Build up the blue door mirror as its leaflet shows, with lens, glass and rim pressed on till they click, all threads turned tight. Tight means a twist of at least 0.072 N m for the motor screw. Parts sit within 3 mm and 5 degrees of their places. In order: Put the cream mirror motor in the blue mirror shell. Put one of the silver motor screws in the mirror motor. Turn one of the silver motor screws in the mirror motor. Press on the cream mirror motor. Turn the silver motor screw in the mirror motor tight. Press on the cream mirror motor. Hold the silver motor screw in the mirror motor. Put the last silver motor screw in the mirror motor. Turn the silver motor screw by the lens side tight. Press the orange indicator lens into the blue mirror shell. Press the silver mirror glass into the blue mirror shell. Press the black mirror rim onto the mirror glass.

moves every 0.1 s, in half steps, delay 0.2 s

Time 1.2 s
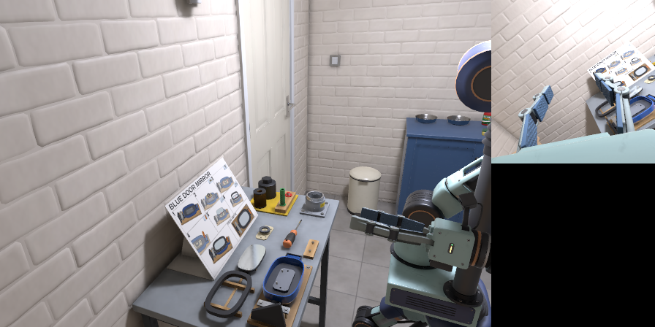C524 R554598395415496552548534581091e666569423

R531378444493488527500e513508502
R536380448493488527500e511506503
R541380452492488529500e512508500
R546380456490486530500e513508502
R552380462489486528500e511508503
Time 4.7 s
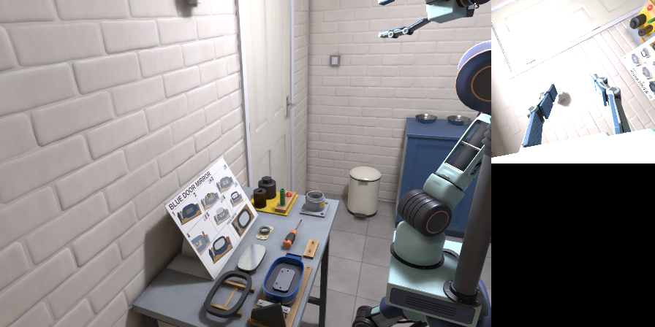C524 R594508499446527580500595468074e671565470

R477586582489530467500e471484492
R479588576491530466500e467480492
R480590571490528464500
R479592566492526463500
R478594560493524465500
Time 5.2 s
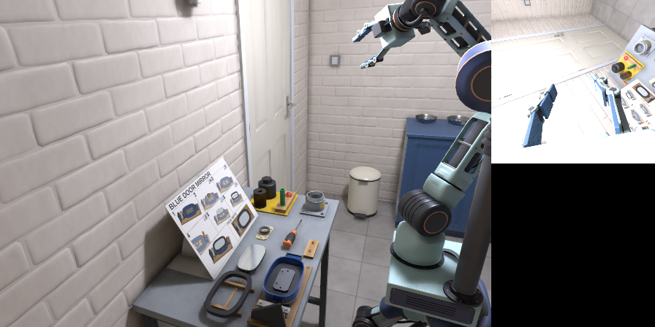C524 R589529520477546586517589457074e665560467

R476592552494520466500
R471594548494516464500
R464596545494512464500
R459600544494506466500e434480503
R454600540495502468500
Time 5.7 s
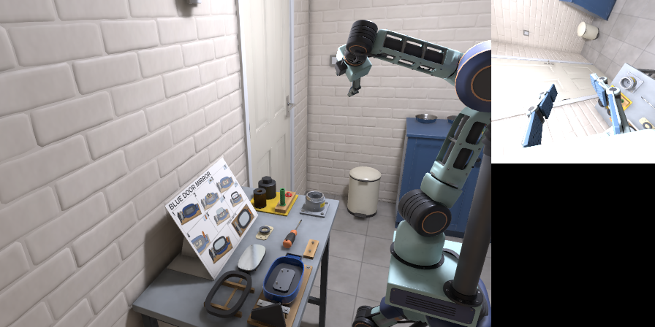C524 R582555536513554583535576446074e651554464

R447600537494496471500
R441604534492490472500
R437604531491484473500
R434604526490480476500
R430606519489478478500
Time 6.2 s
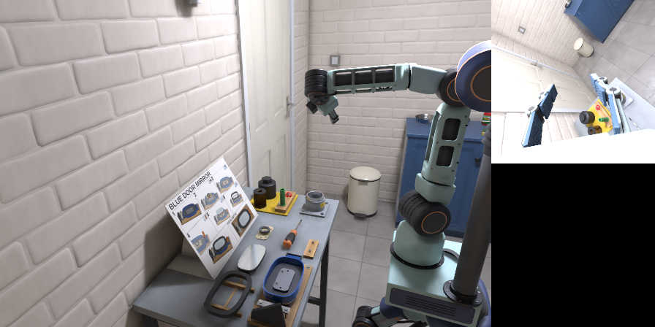C524 R567586548531551580558557442074e630549463

R428608516488476479500
R425610511486472481500
R421610506485470483500
R422608496483468484500
R423610488483468484500
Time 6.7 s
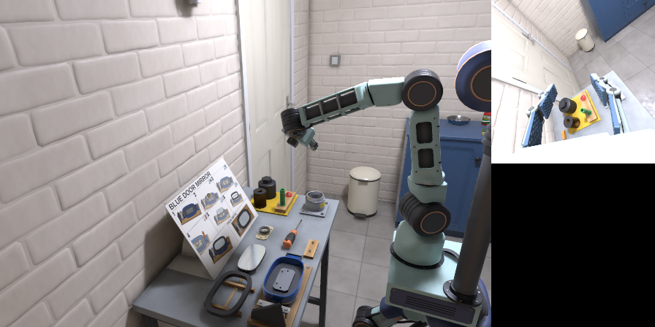C524 R547615554525553581580536451074e608550462

R423612481482468485500
R423610474478466487500
R428606467479466489500
R431608460478466490500e446524500
R434606453477468488500
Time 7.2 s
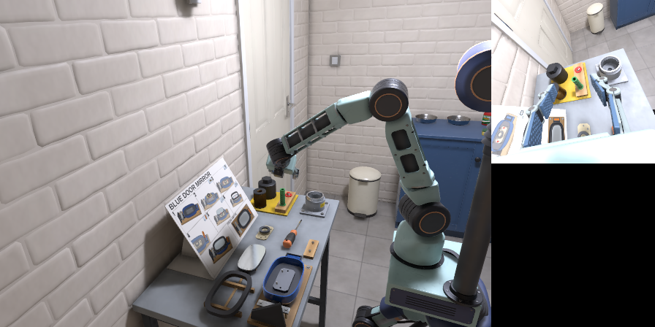C524 R527646550512564576595516472074e588555463

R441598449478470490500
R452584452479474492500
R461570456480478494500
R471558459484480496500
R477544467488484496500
